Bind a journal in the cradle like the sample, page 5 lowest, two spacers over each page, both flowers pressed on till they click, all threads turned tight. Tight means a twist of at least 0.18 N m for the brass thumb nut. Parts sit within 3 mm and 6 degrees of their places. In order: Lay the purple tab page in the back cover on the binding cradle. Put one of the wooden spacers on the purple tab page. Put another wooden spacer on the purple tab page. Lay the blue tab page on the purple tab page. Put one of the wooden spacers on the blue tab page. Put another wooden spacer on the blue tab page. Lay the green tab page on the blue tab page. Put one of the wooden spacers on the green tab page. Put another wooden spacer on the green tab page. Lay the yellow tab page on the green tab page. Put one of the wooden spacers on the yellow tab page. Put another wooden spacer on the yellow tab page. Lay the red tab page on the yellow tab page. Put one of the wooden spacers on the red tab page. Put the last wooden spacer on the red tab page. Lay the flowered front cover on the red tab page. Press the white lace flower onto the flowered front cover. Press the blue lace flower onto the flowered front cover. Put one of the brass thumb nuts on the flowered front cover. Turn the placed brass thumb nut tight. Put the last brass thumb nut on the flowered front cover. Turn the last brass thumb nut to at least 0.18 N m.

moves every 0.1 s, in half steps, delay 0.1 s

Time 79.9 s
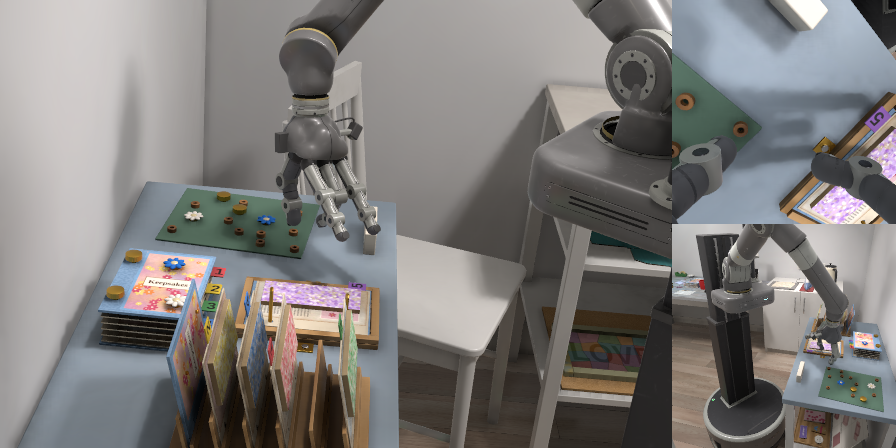C526 R503692646508598484563483424052t500452674i530624657m500528660r470625657e564551667

R486506517509480504500t500512484m500495500
R484508517511480505500t500512489m500497500
R484514517511480505500t500509494
R486522515509482504500t500507498
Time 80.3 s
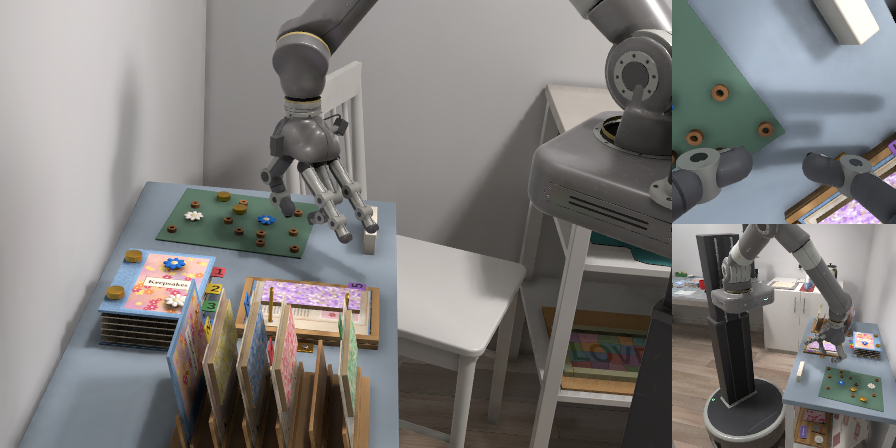C526 R500695650506600493575490434033t500467658i530624657m500523660r470625657e561552665

R492528510505488503500t500505500
R497530503t500505501
R500520500502498500500t500504500i500499501m500497499r500499501
Rt500507498i500495504m500491496r500495505
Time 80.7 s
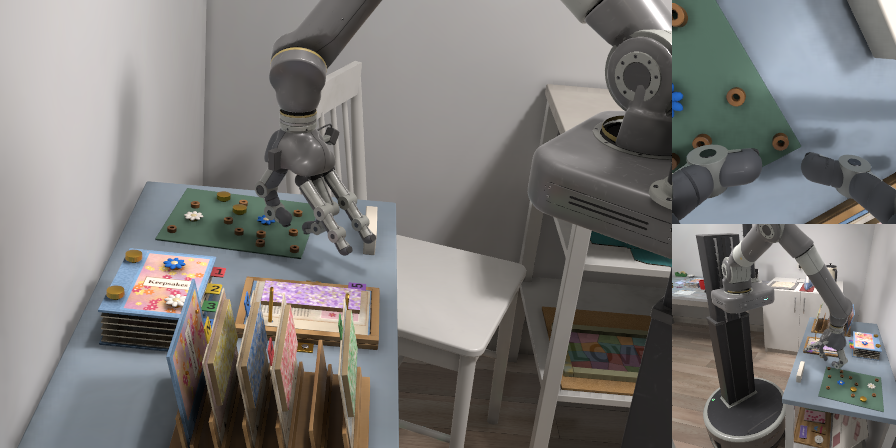C526 R499700651506600496579493439027t500473658i530624657m500523660r470624657e558556664

Rt500501499i500500499m500498499r500500501
Rt500505498i500496503m500493497r500496503
R500502500t500500501i500503497m500505502r500502498
R498518498i500503498m500505502r500503497
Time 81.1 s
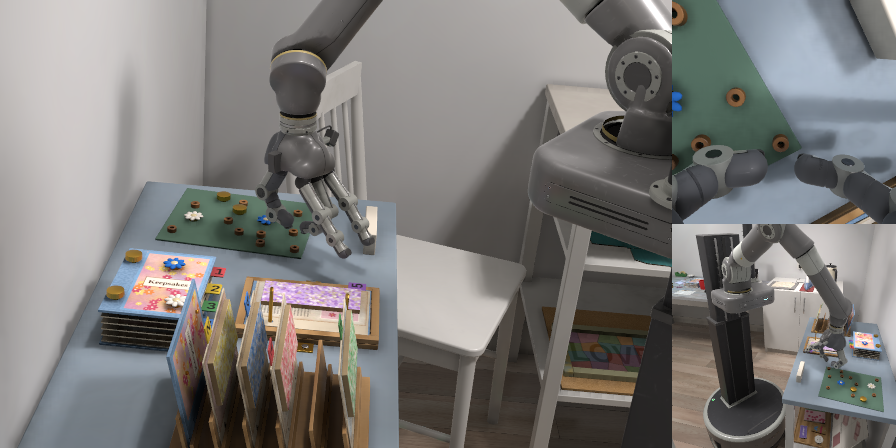C526 R499700651506600496579493439017t500476656i530622659m500517657r470620661e558556664

R497534493r500503497
R497540495r500505496
R498534500r500505496
R500520500r500505496
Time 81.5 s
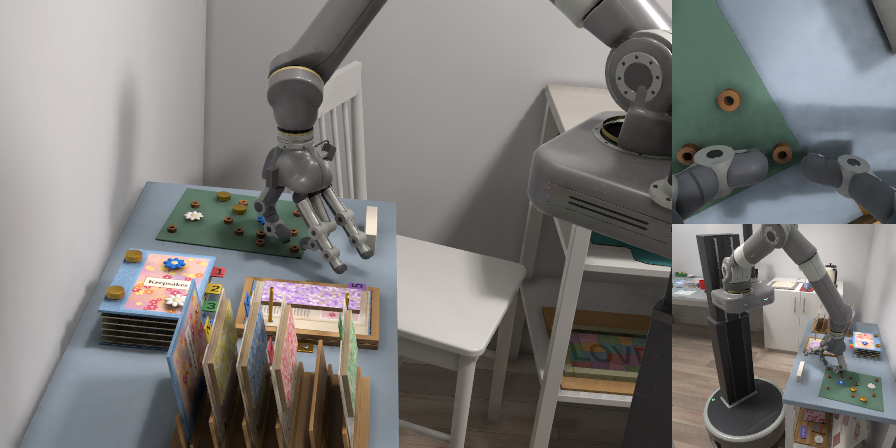C526 R498708650506600496579493439023t500476658i530625657m500522660r470621660e554561664

Rr500503497
Rr500501499
Rt500504500m500496500
Rt500505500
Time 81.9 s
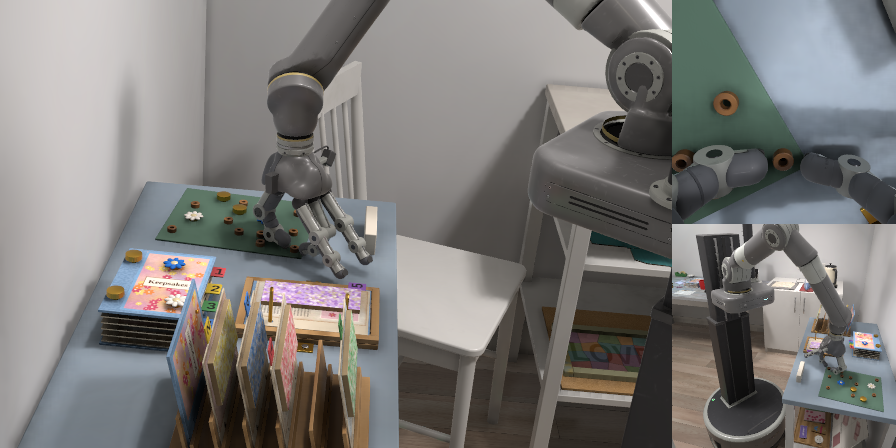C526 R498709650506600496579493439023t500476658i530625657m500522660r470622659e554562664

Rm500496500
Rt500503500m500496500
Rt500503500m500496500
Rt500503500m500496500
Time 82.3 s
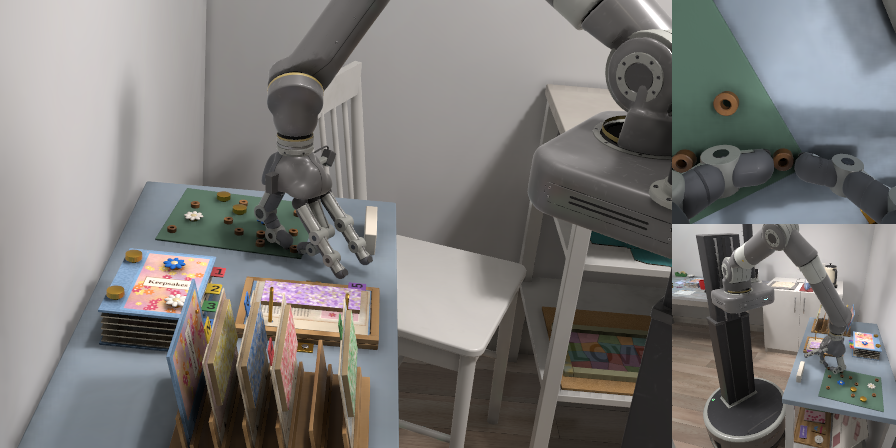C526 R498709650506600496579493439013t500481658i530625657m500517660r470622659e554562664

Rt500503500m500496500
Rt500499500m500500501
Rt500500499i500498502m500498499r500501499
Rt500501498i500493506m500496497r500497503
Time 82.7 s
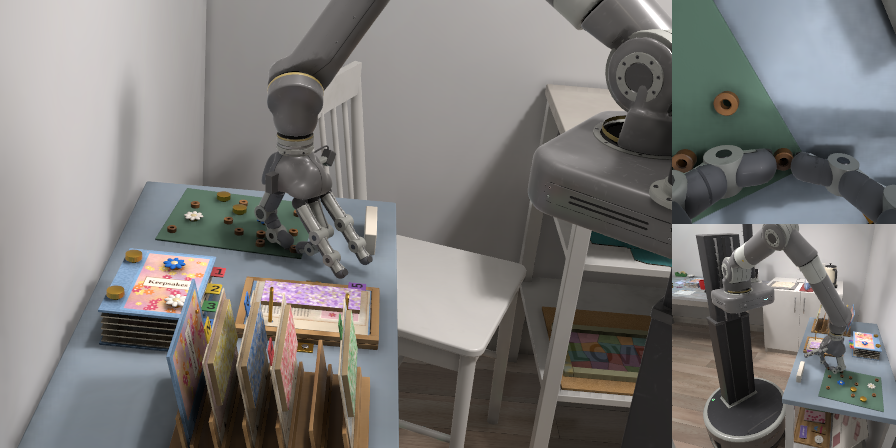C526 R498709650506600496579493439011t500481658i530625657m500515660r470622659e554562664

Rr500494505
Rt500503499i500492506m500496499r500492506
Ri500492506r500493505
Ri500492506r500493505
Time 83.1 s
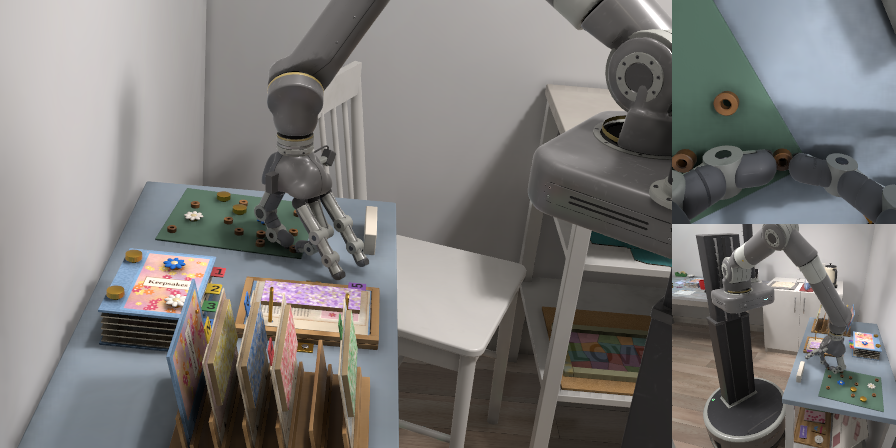C526 R498709650506600496579493439009t500482657i530617663m500514659r470616665e554562664

Ri500492505r500492505
R500500498i500492505r500492505
R500488498i500493504
R500476492t500503499i500493504m500496499r500495503
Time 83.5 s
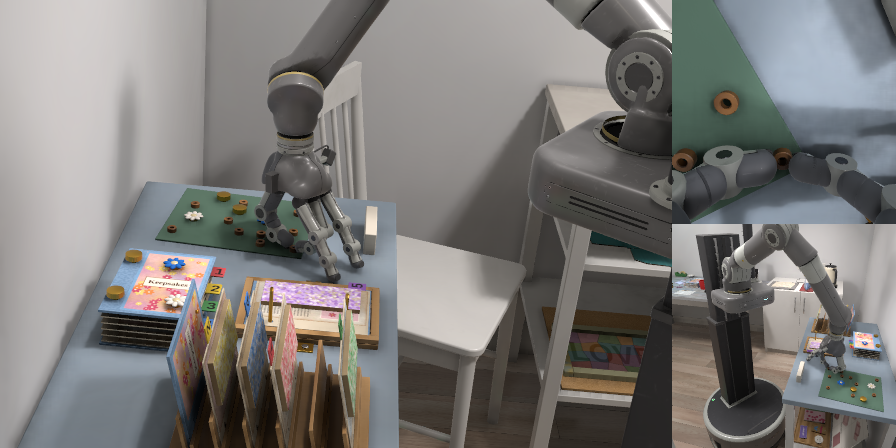C526 R498708650506600496579493439008t500482657i530606670m500514660r470606671e554561664

R496466462i500494503m500496498r500495502
R493460429498496498500r500496502
R490456404499494496500t500503499m500495498r500497501
R491454394499494496500
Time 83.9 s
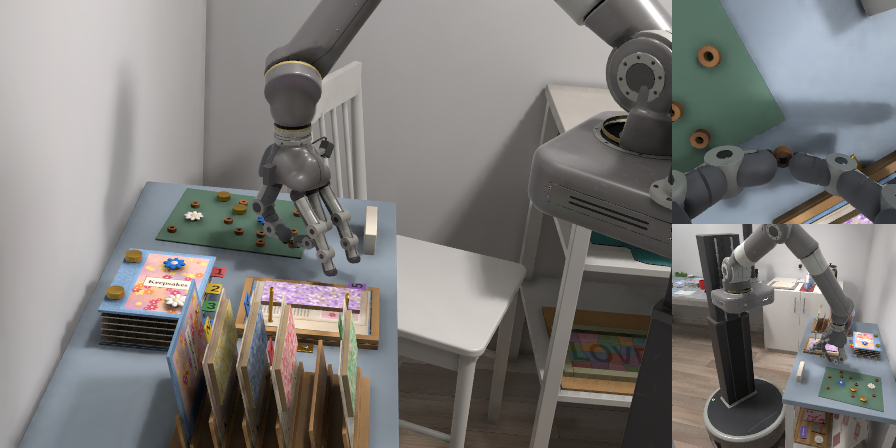C526 R497699636507600495580492440008t500483658i530601673m500514660r470601673e553555657

R492452388497496497500
R490450387497496497500
R490452389497494495500
R488452389497494495500
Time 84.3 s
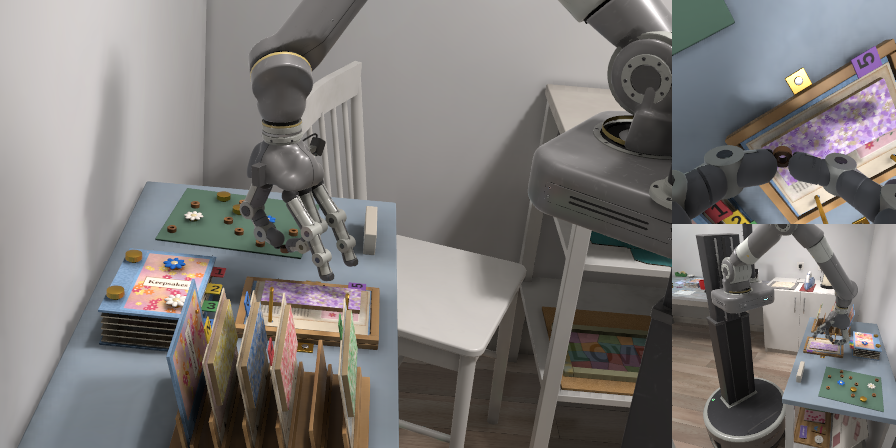C526 R495688611510599494582489444008t500483658i530600673m500514660r470600673e551550646

R489454391497494497500
R491462400497494497500
R495496431
R497526467
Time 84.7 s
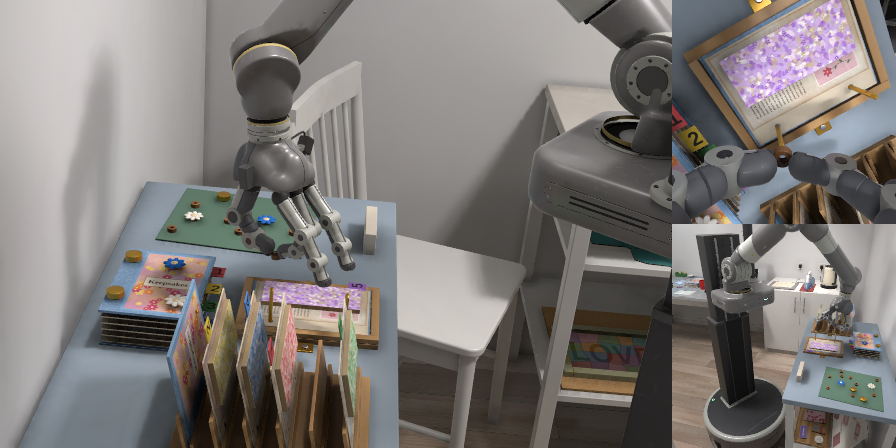C526 R493682590512599493584486447008t500483658i530600673m500514660r470600673e548549636

R498526491
hold
hold
hold
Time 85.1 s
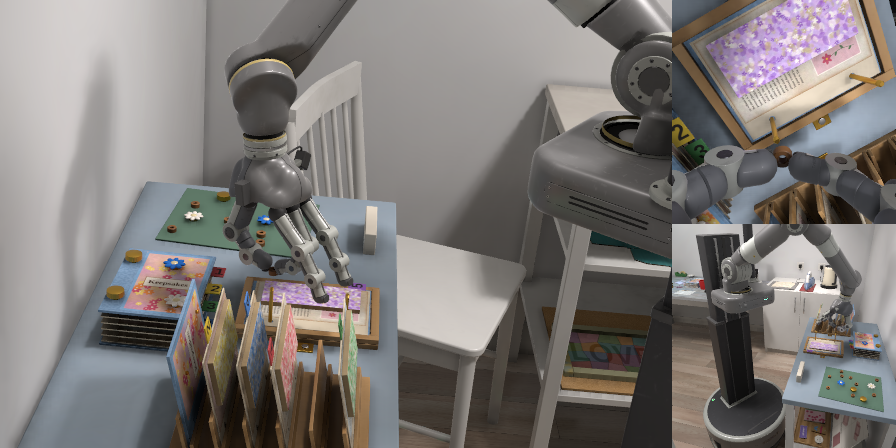C526 R493685589512599493584486447008t500483658i530600673m500514660r470600673e546551636

R498516500
R496530499
R496530499
R500526500
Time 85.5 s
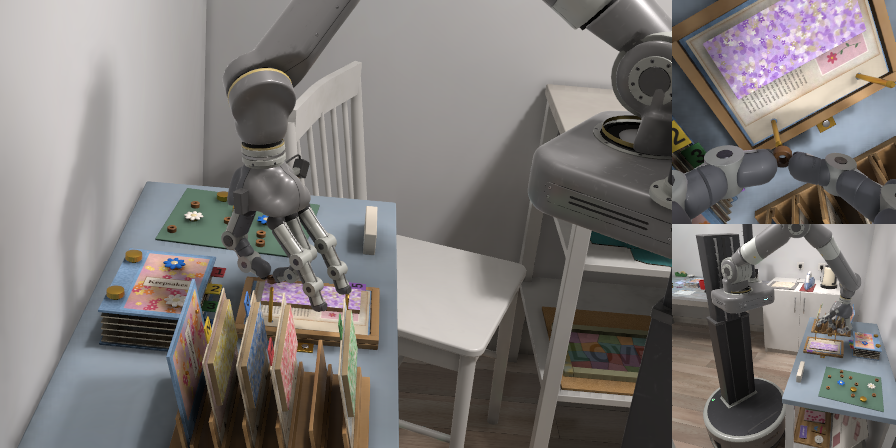C526 R492690589512599492584486447008t500483658i530600673m500514660r470600673e543554635

R502526502
R500530500
R500538500
R500546500
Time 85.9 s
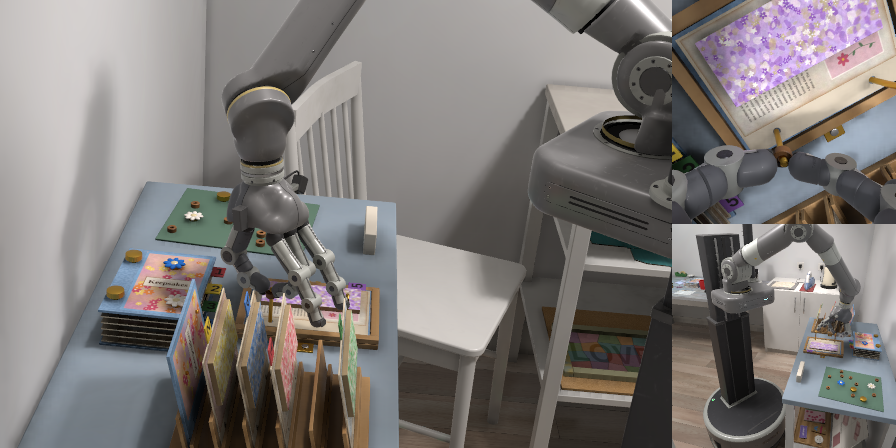C526 R492697589512599492584486447008t500483658i530600673m500514660r470600673e541559635

R500546500
R500538500m500497498
R502522500t500501500m500499500
R502506500t500499500m500501500
